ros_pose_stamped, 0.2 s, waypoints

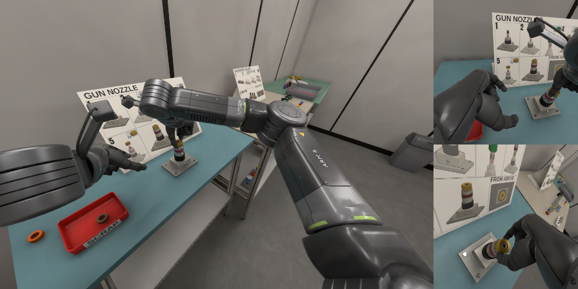R 590 -159 115, 0 0 -100, 74 -67 0, 15, tips 15 26 124, 15 67 125, 6 45 63, -10 43 56, -22 42 51. L 497 -11 157, 30 -60 -74, -89 -45 0, 35, tips 15 -12 124, 15 -81 126, 7 -43 74, -10 -40 66, -22 -40 59. Base. Camera 153 -46 436, 68 -44 -59, -49 -87 8
right_pose: {position: {x: 0.5901, y: -0.1587, z: 0.1154}, orientation: {x: 0.915, y: 0.404, z: 0.000, w: 0.002}}
right_gripper: {position: 0.0147}
right_thumb: {thumb_x: 0.0146, thumb_y: 0.0263, thumb_z: 0.1242}
right_index: {index_x: 0.0148, index_y: 0.0672, index_z: 0.1253}
right_middle: {middle_x: 0.0061, middle_y: 0.0448, middle_z: 0.0628}
right_ring: {ring_x: -0.0098, ring_y: 0.0430, ring_z: 0.0558}
right_little: {little_x: -0.0220, little_y: 0.0420, little_z: 0.0506}
left_pose: {position: {x: 0.4970, y: -0.0114, z: 0.1572}, orientation: {x: 0.795, y: -0.489, z: 0.305, w: 0.187}}
left_gripper: {position: 0.0354}
left_thumb: {thumb_x: 0.0153, thumb_y: -0.0117, thumb_z: 0.1242}
left_index: {index_x: 0.0152, index_y: -0.0810, index_z: 0.1256}
left_middle: {middle_x: 0.0066, middle_y: -0.0432, middle_z: 0.0743}
left_ring: {ring_x: -0.0097, ring_y: -0.0403, ring_z: 0.0658}
left_little: {little_x: -0.0217, little_y: -0.0396, little_z: 0.0591}
base: {forward: 0.0000, left: 0.0000, turn_left: 0.000}

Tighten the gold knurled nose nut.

right_pose: {position: {x: 0.5898, y: -0.1592, z: 0.1152}, orientation: {x: 0.909, y: 0.416, z: -0.001, w: 0.002}}
right_gripper: {position: 0.0130}
right_thumb: {thumb_x: 0.0147, thumb_y: 0.0253, thumb_z: 0.1242}
right_index: {index_x: 0.0148, index_y: 0.0682, index_z: 0.1253}
right_middle: {middle_x: 0.0061, middle_y: 0.0448, middle_z: 0.0627}
right_ring: {ring_x: -0.0099, ring_y: 0.0432, ring_z: 0.0557}
right_little: {little_x: -0.0217, little_y: 0.0420, little_z: 0.0505}
left_pose: {position: {x: 0.4971, y: -0.0112, z: 0.1571}, orientation: {x: 0.795, y: -0.489, z: 0.305, w: 0.188}}
left_gripper: {position: 0.0356}
left_thumb: {thumb_x: 0.0154, thumb_y: -0.0113, thumb_z: 0.1242}
left_index: {index_x: 0.0153, index_y: -0.0808, index_z: 0.1256}
left_middle: {middle_x: 0.0066, middle_y: -0.0436, middle_z: 0.0738}
left_ring: {ring_x: -0.0097, ring_y: -0.0403, ring_z: 0.0651}
left_little: {little_x: -0.0216, little_y: -0.0396, little_z: 0.0591}
base: {forward: 0.0001, left: 0.0000, turn_left: 0.000}
